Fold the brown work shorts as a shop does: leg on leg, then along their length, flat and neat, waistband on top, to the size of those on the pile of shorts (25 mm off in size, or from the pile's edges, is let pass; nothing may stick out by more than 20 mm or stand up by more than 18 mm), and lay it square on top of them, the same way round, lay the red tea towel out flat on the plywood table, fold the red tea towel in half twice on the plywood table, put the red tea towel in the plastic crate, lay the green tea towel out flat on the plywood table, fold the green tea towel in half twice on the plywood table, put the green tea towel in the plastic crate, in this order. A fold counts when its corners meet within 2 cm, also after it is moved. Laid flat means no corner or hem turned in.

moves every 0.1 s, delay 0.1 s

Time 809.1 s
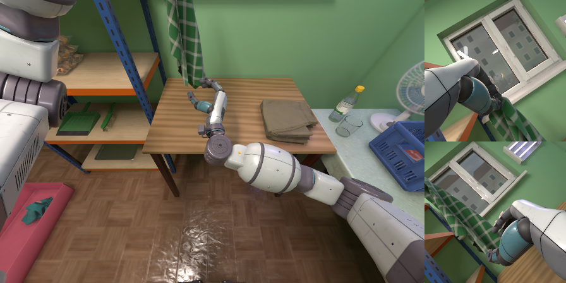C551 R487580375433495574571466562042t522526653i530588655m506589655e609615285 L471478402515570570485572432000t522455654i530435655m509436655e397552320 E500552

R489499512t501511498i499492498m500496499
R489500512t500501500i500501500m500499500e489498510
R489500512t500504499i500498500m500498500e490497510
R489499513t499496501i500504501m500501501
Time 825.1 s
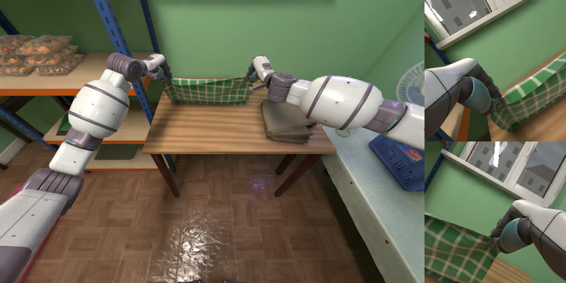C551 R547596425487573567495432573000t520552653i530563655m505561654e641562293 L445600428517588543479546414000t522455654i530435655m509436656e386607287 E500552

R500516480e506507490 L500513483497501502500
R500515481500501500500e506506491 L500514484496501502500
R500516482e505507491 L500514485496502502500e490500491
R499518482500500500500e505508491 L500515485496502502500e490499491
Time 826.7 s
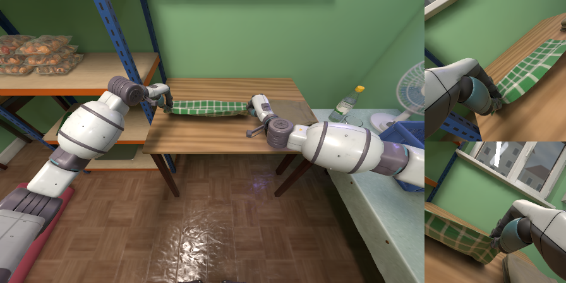C551 R547621395488572568495431572000t520552653i530563655m505561654e649574277 L445624402510597522467524409000t522455654i530436655m509436655e375610272 E500552

R501515482e502506492 L501514485495502503500
R500515482e502506492 L501513485496502503500
R500515482e502506492 L500513484496502502500
R500515481e503506491 L500514483495502502500
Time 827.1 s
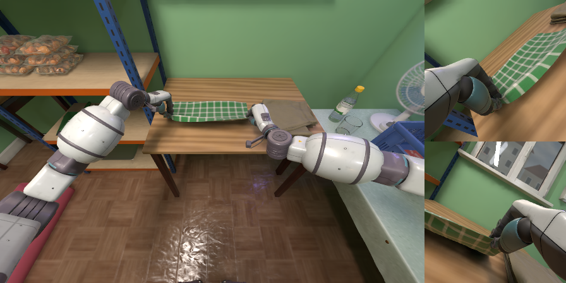C551 R547628388489572568496431572000t520552653i530563655m505561654e650577273 L446629395507598516463517409000t522455654i530436655m509436655e373610270 E500552

R500515481501500499500e503506491 L500514483495502502500
R499514481e502506492 L501513484495502502500
R500515481e502506492 L501513484496502502500
R500514481e502506491 L501512484496502502500
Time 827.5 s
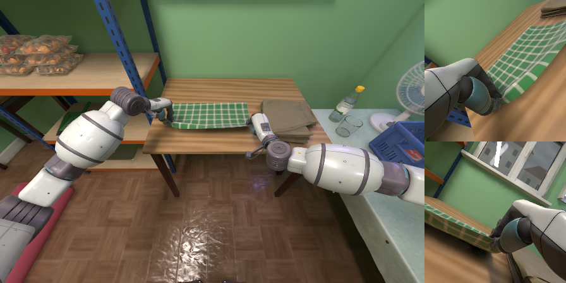C551 R547633380489572569495430572000t520552653i530563655m505561654e651580270 L446635388505599509461510409000t522455654i530436655m509436655e371610267 E500552

R500514481500501500500e502506491 L500513483495501502500
R500513481e501506492 L500512483495501502500
R500513482e502505492 L501513484496502502500
R500512484e502505493 L501511486496502502500
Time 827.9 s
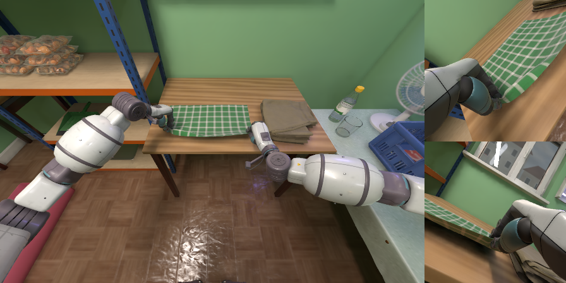C551 R547639372490572569496430572000t520552653i530563655m505561654e652582266 L446640381502600503459504409000t522455654i530436655m509436655e370610264 E500552

R500508487e501503495 L500508489
R500507490 L500506492498501501500
L500503496
hold
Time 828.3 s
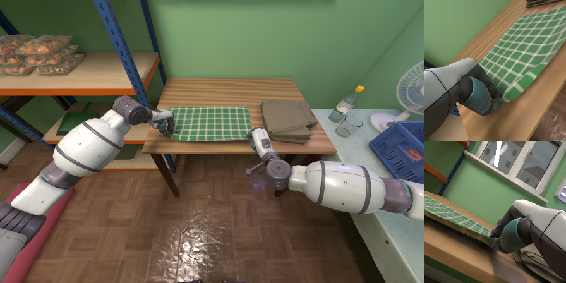C551 R548642367490572569496430572000t520552653i530563655m505561654e652583264 L446643377500600500457500410000t522455654i530436655m509436655e368610262 E500552

R500500500 L500500500499500500500
hold
hold
hold
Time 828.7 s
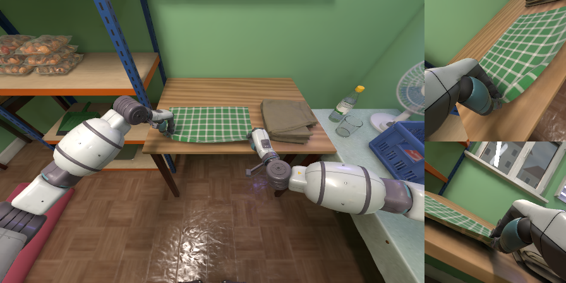C551 R548642367490572569496430572000t520552653i530563655m505561654e652583263 L446643376500600499457500410000t522455654i530436655m509436655e368610263 E500552

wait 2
L500501500
R501502500 L499503501
R502505499 L499506501501500500500
R503506498 L499508502
R503506498 L499508501
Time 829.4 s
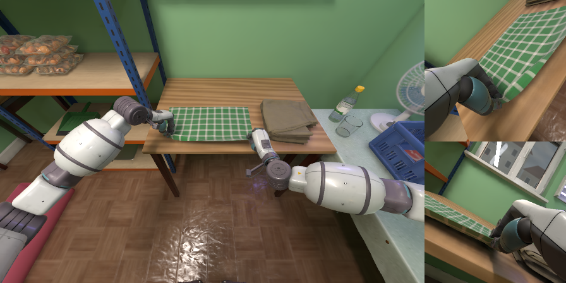C551 R548643367490572569496430572000t520552653i530563655m505561654e652584263 L446644377500600500457500410000t522455654i530436655m509436655e368610262 E500552

L499505501
hold
hold
hold
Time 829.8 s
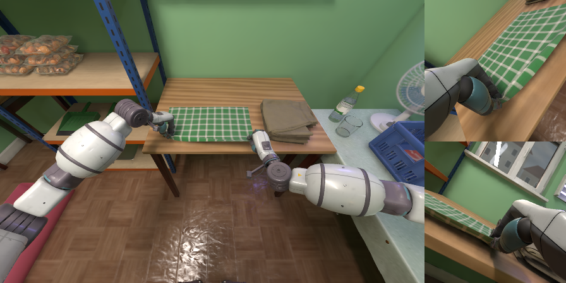C551 R549645367490572569496430572000t520552653i530563655m505561654e653584262 L445647377500600500457500410000t522455654i530436655m509436655e369611262 E500552

hold
L500502500
L500505500
L500506500
L500506500
hold
